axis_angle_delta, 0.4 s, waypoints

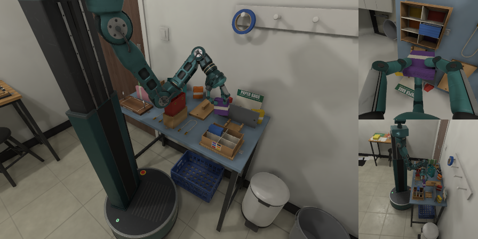R 457 206 219, 34 0 -94, -71 65 -26, 36, tips 0 -25 151, 21 12 150, -26 15 153. Base. Camera 474 -566 680, -23 76 -61, 96 28 -2

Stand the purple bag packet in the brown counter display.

position: 0.8 -1.9 -6.1; rotation: -0.03 0.67 -0.74 13.4; gripper: 2.2; thumb: 0.0 0.5 -0.2; index: -0.8 -0.4 -0.3; middle: 1.4 -0.8 -0.6
base: 0.0 0.0 0.0
